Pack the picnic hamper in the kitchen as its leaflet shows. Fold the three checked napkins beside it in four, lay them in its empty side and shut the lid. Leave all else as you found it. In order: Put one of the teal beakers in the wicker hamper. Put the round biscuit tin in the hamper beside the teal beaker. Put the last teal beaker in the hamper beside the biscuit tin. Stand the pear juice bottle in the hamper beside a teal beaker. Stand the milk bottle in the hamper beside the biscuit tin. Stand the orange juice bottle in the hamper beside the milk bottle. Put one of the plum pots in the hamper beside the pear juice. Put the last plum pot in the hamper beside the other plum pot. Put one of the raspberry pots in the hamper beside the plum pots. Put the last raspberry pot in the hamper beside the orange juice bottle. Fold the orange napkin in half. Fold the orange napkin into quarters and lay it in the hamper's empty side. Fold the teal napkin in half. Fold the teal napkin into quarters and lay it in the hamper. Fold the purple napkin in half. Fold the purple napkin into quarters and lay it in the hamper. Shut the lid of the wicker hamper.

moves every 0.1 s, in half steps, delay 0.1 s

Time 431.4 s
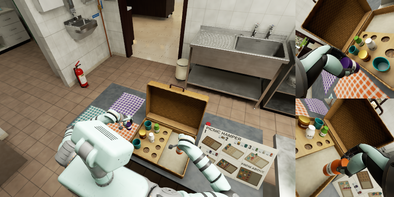C545 R544726375499600500514500599024t513520604i517555605m504558605e580700292 L458730416500600500432500427029t515483604i519441605m504441605e371711388

Lt502467487i498521492 B501491500
hold
hold
hold
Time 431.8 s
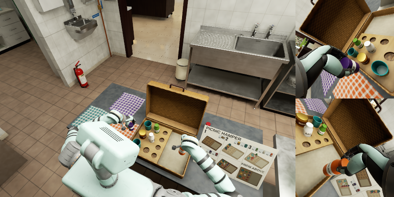C545 R547726374500600500514500599024t513520604i517555605m504558605e584700291 L461730415500600500432500427029t514483604i519441605m504441606e376711387

hold
hold
hold
hold
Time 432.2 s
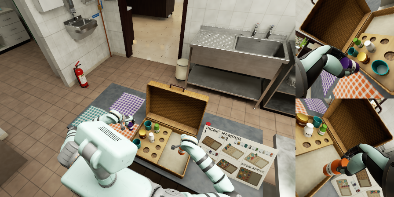C545 R546726374500600500514500599024t513520604i517555605m504558605e584700291 L461730415500600500432500427029t514483604i519441605m504441606e376711387

hold
hold
R484500502
R470504508500498500500
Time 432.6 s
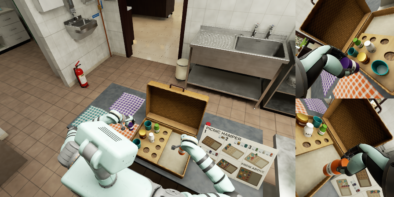C545 R546726374500600500514500599024t513520604i517555605m504558605e584700291 L461730415500600500432500427029t514483604i519441605m504441606e376711387

R457506513
R447508516500496500500
R441510518
R441512518500496500500
